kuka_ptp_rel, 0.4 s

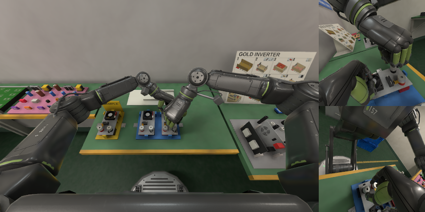R joints 88 39 -91 108 122 -73 -70, 340 -71 76, 0 0 -100, -68 73 0, 14, tips 15 26 125, 15 68 126, 7 44 74, -10 40 66, -21 39 59. L joints 71 21 -78 79 115 -66 -33, 422 -52 41, -40 -14 -90, -6 99 -13, 0, tips 18 -38 105, 19 -56 108, 6 -44 74, -10 -40 66, -21 -39 60. Torso joints 338. Base. Head 0 50. Camera 99 0 498, 64 0 -77, 0 -100 0

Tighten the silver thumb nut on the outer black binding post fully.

R: PTP_REL {A1 -0.73, A2 -0.02, A3 -0.08, A4 -0.18, A5 -0.32, A6 -0.04, A7 -1.09}
R: GRIP(13.9)
L: PTP_REL {A1 -0.06, A2 -0.03, A3 -0.01, A4 -0.11, A5 0.00, A6 0.00, A7 -0.10}
L: GRIP(0.9)
L: SET_thumb({thumb_x -1.1, thumb_y -0.6, thumb_z -0.2})
